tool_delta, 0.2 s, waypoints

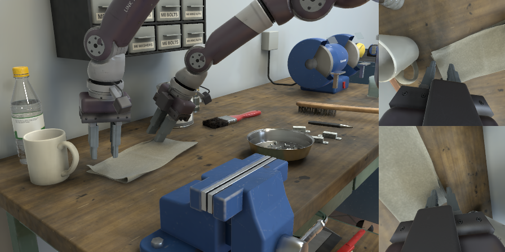R -92 294 912, -51 86 10, -60 -44 67, 24. L -184 271 731, -13 99 9, 92 9 37, 32. Camera 319, -1 29 96, 100 2 0

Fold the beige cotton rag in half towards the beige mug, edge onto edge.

R500500503501500499501 L486495503496502472500
